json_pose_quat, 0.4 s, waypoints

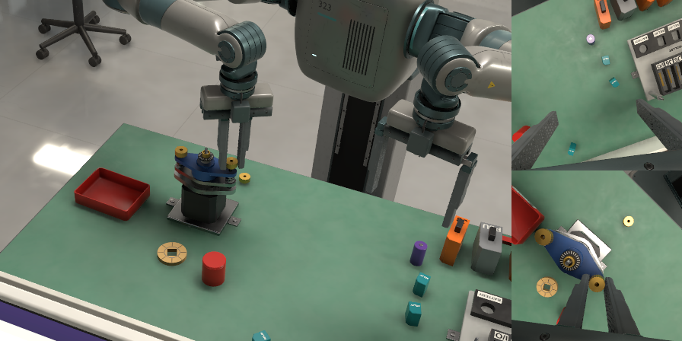R 567 2 157, 0 -1 -100, -73 69 0, 25. L 583 371 265, 0 0 -100, 0 100 0, 128. Camera 1545 633 1051, -68 -40 -62, -56 83 8
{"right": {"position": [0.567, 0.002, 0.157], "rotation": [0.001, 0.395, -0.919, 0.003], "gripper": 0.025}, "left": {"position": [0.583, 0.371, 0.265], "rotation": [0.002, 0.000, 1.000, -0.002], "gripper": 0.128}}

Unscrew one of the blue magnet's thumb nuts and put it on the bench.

{"right": {"position": [0.548, 0.011, 0.201], "rotation": [0.000, 0.267, -0.964, 0.001], "gripper": 0.000}, "left": {"position": [0.582, 0.371, 0.265], "rotation": [0.002, 0.000, 1.000, -0.001]}}
